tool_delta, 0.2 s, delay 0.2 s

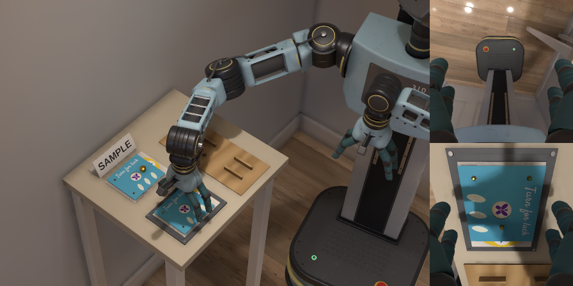R -47 1448 1075, 0 100 0, -78 0 62, 110, tips 19 -63 131, 19 63 131, -19 63 131, -19 -63 131. L 381 1292 1085, 0 100 0, -88 0 47, 112, tips 19 66 131, 19 -66 131, -19 -66 131, -19 66 131. Base. Camera 1496, 1 75 66, 100 -2 0

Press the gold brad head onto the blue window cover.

R494503497500500504494t500506500i500496500m500496500r500505500 L500500500
